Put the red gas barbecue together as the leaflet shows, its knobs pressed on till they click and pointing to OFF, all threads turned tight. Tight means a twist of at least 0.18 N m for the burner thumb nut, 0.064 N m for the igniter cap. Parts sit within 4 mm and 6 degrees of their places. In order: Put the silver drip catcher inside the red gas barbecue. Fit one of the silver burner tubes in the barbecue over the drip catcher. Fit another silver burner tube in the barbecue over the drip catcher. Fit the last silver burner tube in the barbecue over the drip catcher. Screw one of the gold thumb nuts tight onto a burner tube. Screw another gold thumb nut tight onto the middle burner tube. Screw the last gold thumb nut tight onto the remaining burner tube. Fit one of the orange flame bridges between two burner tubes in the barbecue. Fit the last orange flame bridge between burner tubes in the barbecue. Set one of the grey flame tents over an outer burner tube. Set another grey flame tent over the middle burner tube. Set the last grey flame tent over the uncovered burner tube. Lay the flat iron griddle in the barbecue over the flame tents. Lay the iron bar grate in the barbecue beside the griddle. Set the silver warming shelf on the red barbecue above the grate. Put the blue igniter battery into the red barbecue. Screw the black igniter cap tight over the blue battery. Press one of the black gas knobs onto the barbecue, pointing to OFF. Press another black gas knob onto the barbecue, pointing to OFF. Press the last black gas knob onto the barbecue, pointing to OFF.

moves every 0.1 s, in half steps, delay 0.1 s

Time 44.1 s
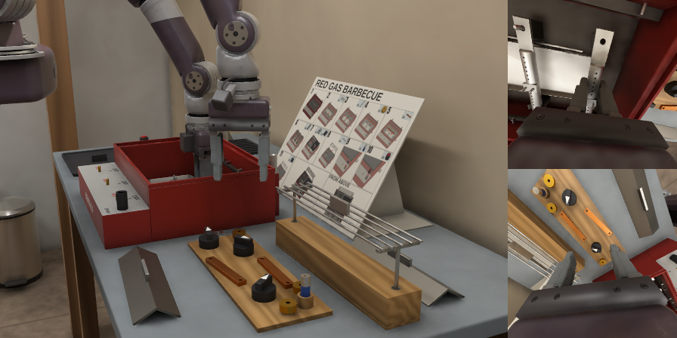C516 R495573480500600500400500507064e459457484 L474598543500600501541501409021e433486555

L497498503
hold
hold
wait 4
L496498501498500500500
L492500502497500503500
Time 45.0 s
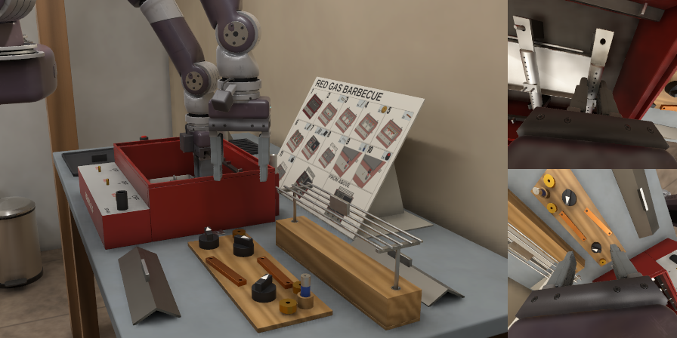C516 R495573480500600500400500507064e459457484 L474598543500600500541500409021e433486555

L490502500495500505500
L492502500496502507500
L492504502
L494506501
L496508501
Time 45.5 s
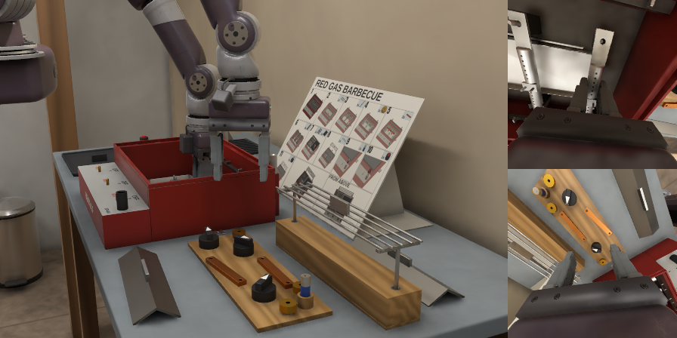C516 R495573480500600500400500507064e459457484 L473599543496600498540500408021e434487556

L498508500
L498508500
L498508500
L496508501
L496508501
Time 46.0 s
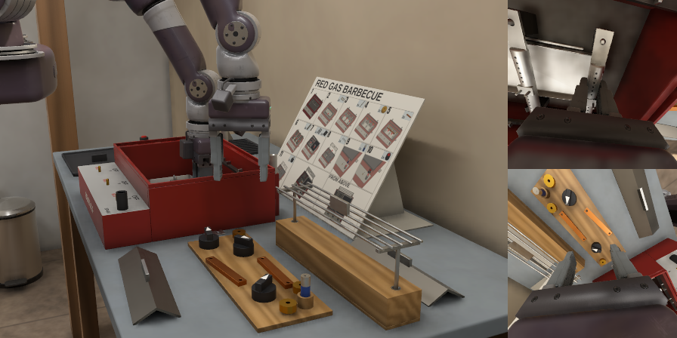C516 R495573480500600500400500507064e459457484 L473602543496600498540500408021e434490556

L496508501
L498508500
L498506500
L498498500
hold
